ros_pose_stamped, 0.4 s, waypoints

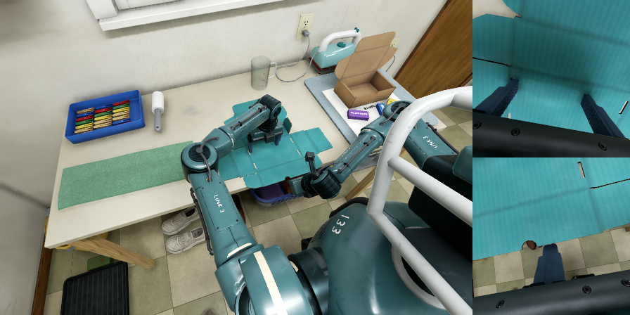R 347 -41 -12, 49 -1 -87, 0 -100 1, 0. L 520 16 15, 1 0 -100, -1 -100 0, 100. Base. Camera 74 258 705, 52 -15 -84, -31 -95 -2
right_pose: {position: {x: 0.3473, y: -0.0412, z: -0.0124}, orientation: {x: 0.967, y: 0.000, z: 0.256, w: 0.003}}
right_gripper: {position: 0.0000}
left_pose: {position: {x: 0.5198, y: 0.0158, z: 0.0148}, orientation: {x: 1.000, y: -0.005, z: 0.004, w: 0.000}}
left_gripper: {position: 0.1000}
base: {forward: 0.0000, left: 0.0000, turn_left: 0.000}

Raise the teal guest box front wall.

right_pose: {position: {x: 0.3624, y: -0.0413, z: 0.0164}, orientation: {x: 0.966, y: 0.000, z: 0.260, w: 0.001}}
left_pose: {position: {x: 0.5197, y: 0.0160, z: 0.0059}, orientation: {x: 1.000, y: -0.005, z: 0.002, w: 0.000}}
